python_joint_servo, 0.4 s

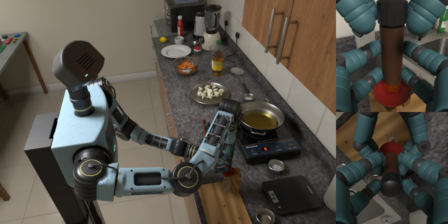R joints 77 10 -62 66 66 -107 -6, 553 -51 277, 1 -1 -100, 57 82 0, 19, tips 19 -17 131, 19 18 131, -19 18 131, -19 -20 131. L joints 12 9 -41 95 -26 -10 130, 564 -60 217, 82 -57 0, -57 -82 0, 17, tips 19 16 130, 19 -16 130, -19 -16 130, -19 17 130. Torso joints 860. Base. Camera 251 -749 1082, 9 78 -62, 99 -16 -6
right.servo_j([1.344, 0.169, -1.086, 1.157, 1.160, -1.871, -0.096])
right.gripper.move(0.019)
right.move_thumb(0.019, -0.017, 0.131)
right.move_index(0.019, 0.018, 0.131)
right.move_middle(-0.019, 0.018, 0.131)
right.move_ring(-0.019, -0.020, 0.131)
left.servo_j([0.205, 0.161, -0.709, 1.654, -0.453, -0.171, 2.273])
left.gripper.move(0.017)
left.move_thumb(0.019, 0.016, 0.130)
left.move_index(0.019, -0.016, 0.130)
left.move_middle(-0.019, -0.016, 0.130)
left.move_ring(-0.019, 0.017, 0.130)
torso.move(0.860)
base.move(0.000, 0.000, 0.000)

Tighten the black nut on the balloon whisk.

right.servo_j([1.332, 0.058, -0.984, 0.983, 1.031, -1.889, 0.913])
right.move_middle(-0.019, 0.011, 0.128)
right.move_ring(-0.019, -0.010, 0.128)
left.servo_j([0.205, 0.160, -0.709, 1.651, -0.454, -0.170, 2.273])
left.gripper.move(0.001)
left.move_thumb(0.019, -0.004, 0.121)
left.move_index(0.020, 0.017, 0.110)
left.move_middle(-0.018, 0.018, 0.110)
left.move_ring(-0.018, -0.016, 0.110)
